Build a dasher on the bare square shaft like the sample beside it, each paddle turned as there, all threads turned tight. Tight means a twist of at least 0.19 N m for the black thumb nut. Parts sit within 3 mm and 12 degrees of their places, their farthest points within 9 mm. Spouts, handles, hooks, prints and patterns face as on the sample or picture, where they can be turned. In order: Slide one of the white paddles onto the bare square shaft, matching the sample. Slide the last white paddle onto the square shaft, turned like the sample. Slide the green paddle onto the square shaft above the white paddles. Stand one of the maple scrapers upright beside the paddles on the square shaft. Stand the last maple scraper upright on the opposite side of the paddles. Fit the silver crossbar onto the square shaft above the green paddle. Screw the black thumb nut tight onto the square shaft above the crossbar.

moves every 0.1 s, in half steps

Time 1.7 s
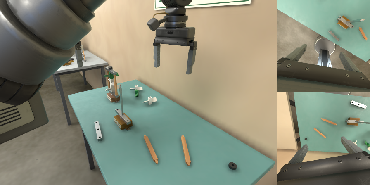C525 R526541379500600500425500567110e522461317 L424548430500600500575500433110e380466472

hold
B505500496
B518500487
B534499475
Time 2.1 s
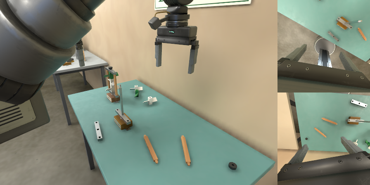C525 R527540378500600500426500568110e523461318 L426548431500600500574500433110e383466474

R509506505 B547499466
B552498463
L508502502 B551498463
B542499469
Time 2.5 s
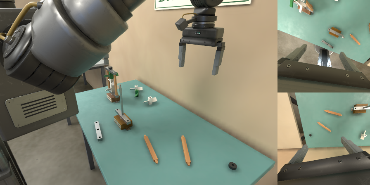C525 R547542379499600500434500575110e534461317 L451549442500600500566500425110e412466488

B527499482
R489492497
hold
hold
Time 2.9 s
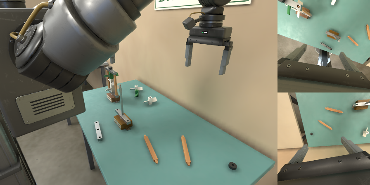C525 R551541378500600500436500577110e538461318 L458548444500600500564500423110e421466492

hold
L503502503
hold
hold
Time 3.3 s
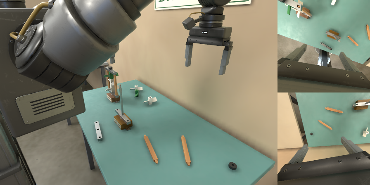C525 R552541378500600500436500577110e538461318 L459549444500600500564500423110e421466492

hold
hold
hold
hold
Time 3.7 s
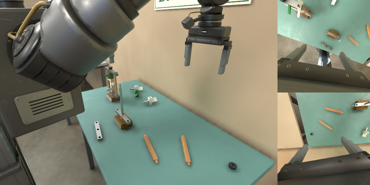C525 R551541378500600500436500577110e538461318 L458548444500600500564500423110e421466492

L507508512502496499472e494492498
L511518526504492495460e490488497
L524538553509482490460e488488498
L535556579513474485460e495508509
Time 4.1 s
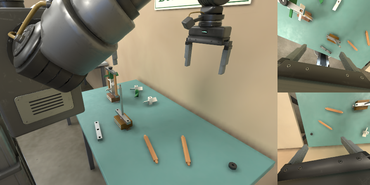C525 R551541378500600500436500577110e538461318 L461553450504600504570500428110e419464491

L545570601520466483500e507532519
L550578613522464482500e518538518
L550582617524462482460e526538510
L548578617526464483460e531542507
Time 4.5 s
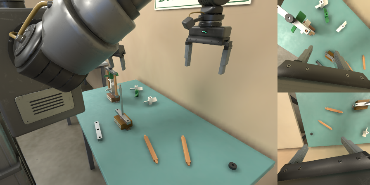C525 R551541378500600500436500577110e538461318 L470568472512597519585500447064e422470494

L547578616528462483500e539558508
L547578616527462485500e544566507
L546578618529462488500
L546580618528464490500
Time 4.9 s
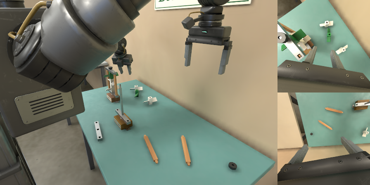C525 R551541378500600500436500577110e538461318 L478581491513592537594500467046e430482495

L543580615530464492500
L542582611529464494500
L539586608528464496500e561608477
L538588603528466496500
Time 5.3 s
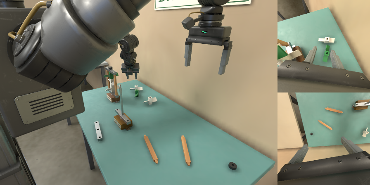C525 R551541378500600500436500577110e538461318 L487599515503582557600501493046e441499492

L532578589524472497500
L526564573520478498500
L515540546513486500500
L508522521508492500500
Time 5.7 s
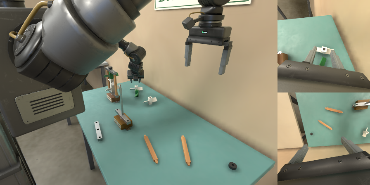C525 R551541378500600500436500577110e538461318 L491610528495575566600501507046e449517486

hold
L502504501
hold
hold
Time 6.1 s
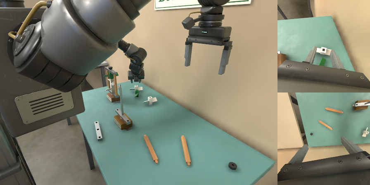C525 R551541378500600500436500577110e538461318 L492611529494574567600500508046e451519485

hold
hold
L501510504
L503522509
L504536516
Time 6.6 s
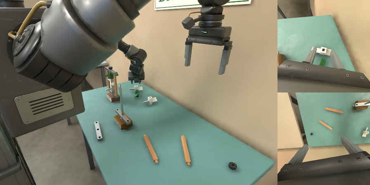C525 R551541378500600500436500577110e538461318 L492613530495574567600500508046e451521484

L504542520e494548500
L502546520
L499540518500500500488
L499528510
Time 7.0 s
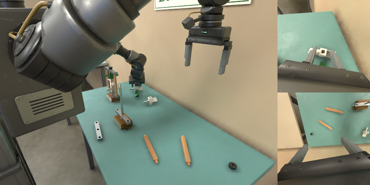C525 R551541378500600500436500577110e538461318 L492621533494574567600501508046e450530483

L500516506
L499508502
hold
hold
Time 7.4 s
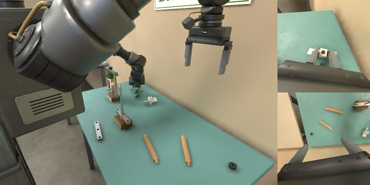C525 R551541378500600500436500577110e538461318 L492623534495574567600501508034e450532483

L500500500501500498484
hold
hold
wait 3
L500490500
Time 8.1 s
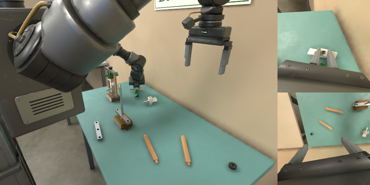C525 R551541378500600500436500577110e538461318 L492623534495574567600500508021e450531483

L500476500
L499448498499498498500
L497426491495494494500
L495408474489480482500
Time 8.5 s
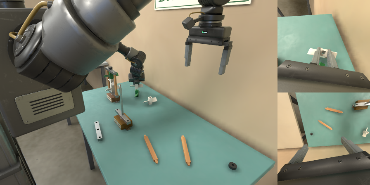C525 R551541378500600500436500577110e538461318 L492615533496575566600498509021e449524486

L490408455482464470500
L488420436475448457500
L486436421471436450500e456432537
L485454412468428447500e460432528
